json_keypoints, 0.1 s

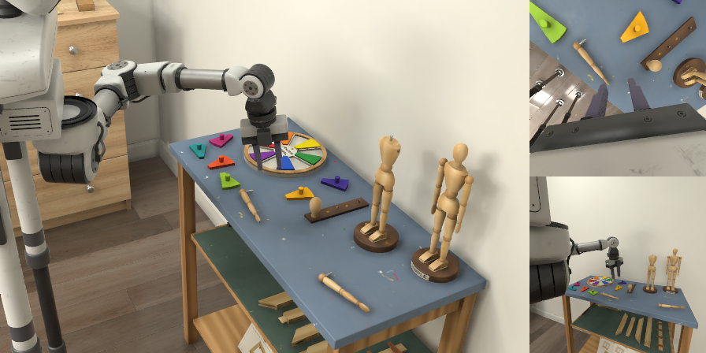R 696 149 148, 17 -2 -99, 96 -21 17, 37. Base. Camera 360 -1217 993, 20 82 -53, 98 -21 4
{"arm": {"points": [676.4, 150.4, 266.7, 669.0, 154.7, 143.6, 723.7, 142.5, 153.1]}, "base": [0.0, 0.0, 0.000]}

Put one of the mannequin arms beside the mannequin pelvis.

{"arm": {"points": [665.2, 177.9, 239.0, 649.1, 172.2, 116.9, 705.5, 168.0, 122.9]}}
